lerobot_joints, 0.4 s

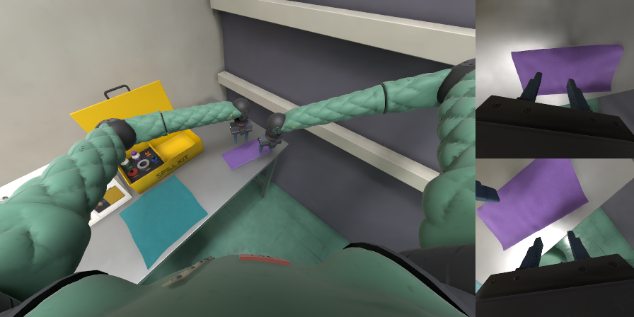R joints 94 47 -123 115 -110 54 -114, 690 -210 102, 16 8 -98, 15 -99 -6, 49. L joints 70 18 -88 88 -108 85 79, 769 -85 103, -2 -1 -100, 15 -99 1, 49. Torso joints 802. Base. Head -5 52. Camera 141 -10 754, 61 -5 -79, -9 -100 0
{"right_j1.pos": 94.1, "right_j2.pos": 47.4, "right_j3.pos": -123.4, "right_j4.pos": 114.9, "right_j5.pos": -110.3, "right_j6.pos": 54.2, "right_j7.pos": -114.0, "right_grip.pos": 45, "left_j1.pos": 69.8, "left_j2.pos": 18.2, "left_j3.pos": -87.8, "left_j4.pos": 88.3, "left_j5.pos": -108.2, "left_j6.pos": 85.0, "left_j7.pos": 79.0, "left_grip.pos": 45, "t1.pos": 802.4, "forward.pos": 0.0, "left.pos": 0.0, "turn_left.pos": 0.0, "pan.pos": -5.2, "tilt.pos": 51.8}

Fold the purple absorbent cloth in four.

{"right_j1.pos": 94.8, "right_j2.pos": 41.2, "right_j3.pos": -123.5, "right_j4.pos": 111.9, "right_j5.pos": -105.3, "right_j6.pos": 55.9, "right_j7.pos": -129.5, "right_grip.pos": 45, "left_j1.pos": 68.8, "left_j2.pos": 14.0, "left_j3.pos": -84.2, "left_j4.pos": 78.6, "left_j5.pos": -104.1, "left_j6.pos": 85.9, "left_j7.pos": 89.0, "left_grip.pos": 45, "t1.pos": 801.9, "forward.pos": 0.0, "left.pos": 0.0, "turn_left.pos": 0.0, "pan.pos": -5.2, "tilt.pos": 51.8}
